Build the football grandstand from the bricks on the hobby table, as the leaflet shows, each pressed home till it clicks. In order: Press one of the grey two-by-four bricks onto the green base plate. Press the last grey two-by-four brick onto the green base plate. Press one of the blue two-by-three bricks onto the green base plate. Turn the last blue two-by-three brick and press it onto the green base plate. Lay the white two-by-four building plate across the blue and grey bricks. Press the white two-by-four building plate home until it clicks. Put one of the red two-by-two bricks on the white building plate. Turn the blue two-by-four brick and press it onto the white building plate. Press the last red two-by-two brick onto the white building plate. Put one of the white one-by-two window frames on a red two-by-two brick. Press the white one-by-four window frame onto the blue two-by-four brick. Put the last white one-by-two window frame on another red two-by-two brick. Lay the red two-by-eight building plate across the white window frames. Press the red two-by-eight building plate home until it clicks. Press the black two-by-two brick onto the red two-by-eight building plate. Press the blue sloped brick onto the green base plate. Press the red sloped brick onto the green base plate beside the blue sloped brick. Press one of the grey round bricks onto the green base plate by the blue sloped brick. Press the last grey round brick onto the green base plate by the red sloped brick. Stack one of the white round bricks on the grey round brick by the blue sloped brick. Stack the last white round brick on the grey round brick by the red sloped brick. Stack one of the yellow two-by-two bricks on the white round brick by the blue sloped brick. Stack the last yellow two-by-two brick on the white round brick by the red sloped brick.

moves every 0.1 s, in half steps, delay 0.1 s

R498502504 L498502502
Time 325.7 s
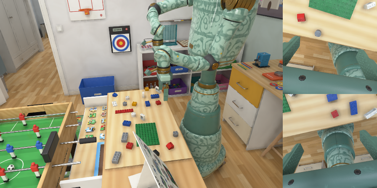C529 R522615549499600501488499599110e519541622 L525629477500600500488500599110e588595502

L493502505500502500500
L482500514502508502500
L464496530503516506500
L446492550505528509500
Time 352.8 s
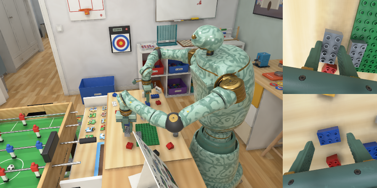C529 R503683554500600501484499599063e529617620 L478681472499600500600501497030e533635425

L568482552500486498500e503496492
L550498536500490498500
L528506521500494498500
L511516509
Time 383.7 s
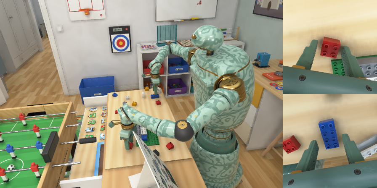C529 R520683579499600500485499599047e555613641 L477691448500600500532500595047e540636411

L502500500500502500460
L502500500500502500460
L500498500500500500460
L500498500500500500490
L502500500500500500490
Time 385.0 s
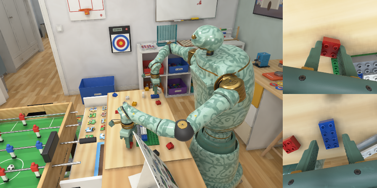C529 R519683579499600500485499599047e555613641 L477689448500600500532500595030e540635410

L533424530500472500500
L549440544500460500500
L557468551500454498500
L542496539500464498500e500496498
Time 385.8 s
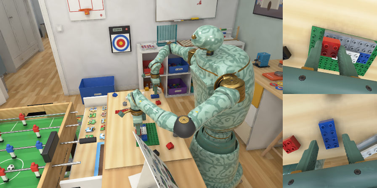C529 R520683579499600500485499599047e555613641 L490680460500600501494499600030e540628407

hold
hold
hold
L500504498500502500500
L500508498
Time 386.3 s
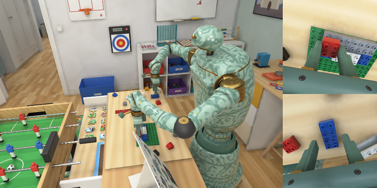C529 R520683579499600500485499599047e555613641 L490680461500600500494500600030e540629407

L500514500500502500500
L500516502
L502512500
L502508498
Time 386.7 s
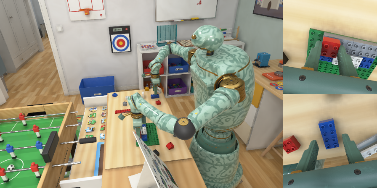C529 R520683579499600500485499599047e555613641 L490684461500600500496500600030e540630408

L500510498
L500512500
L500518500
L500520500
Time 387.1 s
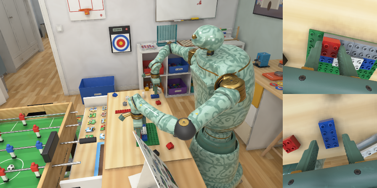C529 R520683579499600500485499599047e555613641 L490685460500600500495500600031e540632408

hold
R498500500
hold
L500516500
hold
L500508500
L500502500500500500510
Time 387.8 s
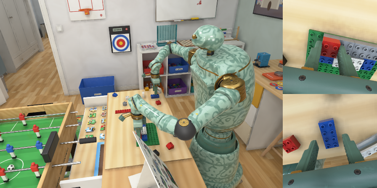C529 R520683580499600500485499599047e555613641 L490685460500600500495500600030e540632408

L500500500500500500508
hold
hold
R502500500 L502496500
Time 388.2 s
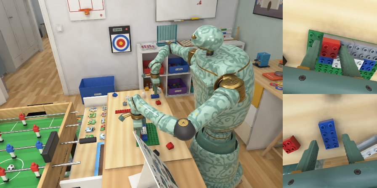C529 R519683580499600500485499599047e555613641 L490685461500600500495500600038e540632408

R500512500 L502482500
R500524498 L502468498
R500530498 L507468493500504500500
R500532500 L518476484500510500500
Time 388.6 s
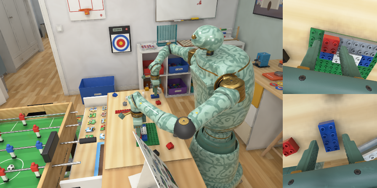C529 R519688579499600501485499599047e554615640 L490680460500600500497500600038e540628406

R500522500 L538486466500524500500
R502510500500500500460 L559496446500536500493
R502502498500500500460 L579500429500546500500
R500500498500500500461 L590500418500554498500
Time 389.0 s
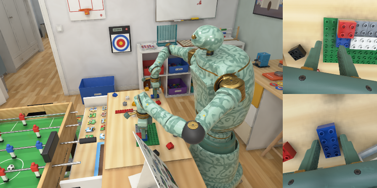C529 R519691579500600501485499599030e553616640 L502679449499600500522500598031e551628394

L594500414498558498500
L592500416498556498500
L588500422500552498500
L579500431500548498500
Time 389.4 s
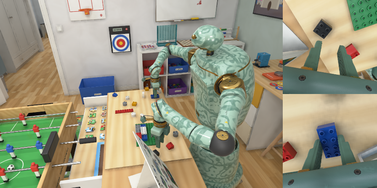C529 R519691579499600500485499599030e553616640 L522678431499600501560500580031e574626379

L556500448498534500500
L534500470498520500500
L516502486500510498500
hold
